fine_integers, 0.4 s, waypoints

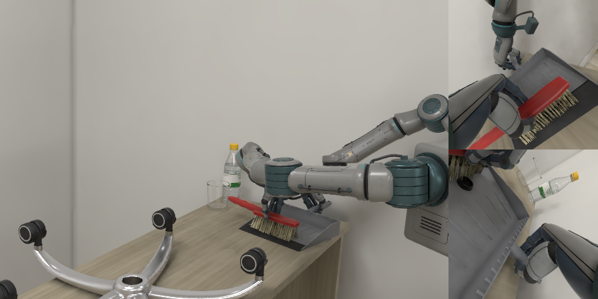R 669 -59 47, 9 -39 -92, 96 28 -3, 17, tips 15 29 122, 21 61 122, 4 61 123, -13 61 119, -28 58 108. L 639 136 68, -1 1 -100, -24 97 1, 31, tips 16 -19 122, 21 -65 123, 4 -64 122, -13 -64 119, -28 -62 108. Camera -842 1262 706, 82 -52 -23, -52 -85 5
66900,-5880,4695,16789,22513,-3771,1706,1480,2865,12176,2097,6068,12241,412,6075,12286,-1275,6100,11916,-2800,5791,10766,63905,13649,6782,3745,-31079,-128,3058,1550,-1906,12179,2090,-6490,12294,384,-6437,12205,-1310,-6406,11908,-2759,-6163,10772

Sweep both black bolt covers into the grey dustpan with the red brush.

66952,-5939,4723,16782,22518,-3782,115,1605,4664,11582,2076,5282,12042,444,5393,12003,-1216,5990,11905,-2791,5787,10777,64373,12155,8711,3757,-31103,-98,1527,1641,-4229,11569,2074,-5295,12009,461,-5593,11957,-1289,-6172,11838,-2767,-6157,10772
